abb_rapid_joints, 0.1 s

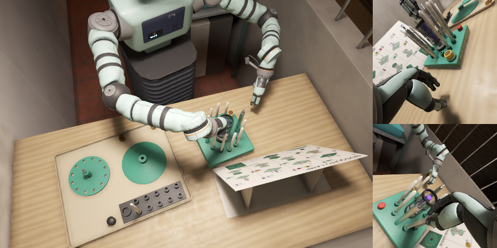R joints 92 36 -54 57 138 -96 -24, 609 -47 187, -2 1 -100, -4 100 1, 3, tips 13 31 105, 20 46 105, 5 46 105. L joints 39 59 -22 114 88 -82 29, 509 223 64, 0 0 -100, -77 64 0, 30, tips 12 -18 105, 20 -61 106, 5 -61 105. Torso joints 190. Base. Camera 905 -325 1000, -41 22 -89, 49 87 -1
T_ROB_R: MoveAbsJ [92.3,36.1,-54.1,57.4,137.8,-96.0,-24.0], vmax, fine, tool0;
T_ROB_R: g_MoveTo 3.1;
T_ROB_R: Set_thumb [13.0,30.5,104.8];
T_ROB_R: Set_index [20.2,46.1,104.8];
T_ROB_R: Set_middle [5.2,46.4,105.4];
T_ROB_L: MoveAbsJ [38.6,58.9,-21.9,114.3,88.1,-82.1,28.7], vmax, fine, tool0;
T_ROB_L: g_MoveTo 30.0;
T_ROB_L: Set_thumb [12.3,-18.1,105.0];
T_ROB_L: Set_index [20.4,-60.8,105.6];
T_ROB_L: Set_middle [5.2,-60.6,104.9];
Set_torso [190.3];
Set_base [0.0,0.0,0.0];

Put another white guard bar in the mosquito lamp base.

T_ROB_R: MoveAbsJ [92.2,36.6,-54.5,59.7,136.1,-94.7,-23.1], vmax, fine, tool0;
T_ROB_R: g_MoveTo 0.0;
T_ROB_R: Set_thumb [12.8,33.9,103.9];
T_ROB_R: Set_index [20.0,45.3,104.5];
T_ROB_R: Set_middle [5.1,44.1,104.5];
T_ROB_L: MoveAbsJ [38.6,58.8,-22.0,114.1,88.1,-82.1,28.6], vmax, fine, tool0;
T_ROB_L: g_MoveTo 30.2;
T_ROB_L: Set_thumb [12.3,-18.2,105.0];
T_ROB_L: Set_index [20.4,-60.8,105.5];
Set_base [-0.1,-0.1,0.0];
